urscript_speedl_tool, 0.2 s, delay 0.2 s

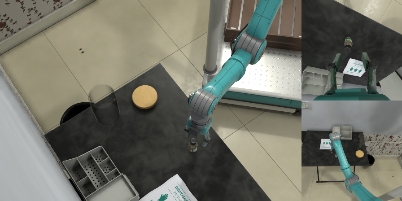R 68 1671 658, -7 99 -12, 85 -1 -53, 56. Camera 1797, -5 90 44, 100 6 0

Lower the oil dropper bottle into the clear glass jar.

speedl(in_tool([0.000, -0.001, 0.000, 0.00, 0.00, 0.00]), a=5)
rq_move(106)
